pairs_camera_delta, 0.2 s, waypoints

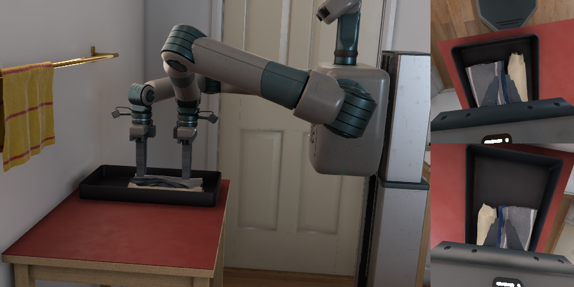R -247 95 1615, -4 97 22, 9 -22 97, 20. L -95 102 1602, -4 97 22, -9 22 -97, 20. Base. Camera 539, 3 -97 -23

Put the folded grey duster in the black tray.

R: position x=+0 y=-3 z=+1 rotation rx=+0.1 ry=+0.2 rz=+0.2 | L: position x=+1 y=-2 z=+1 rotation rx=+0.0 ry=-0.1 rz=+0.0 | base forward=+0 left=+1 turn_left=+0.0
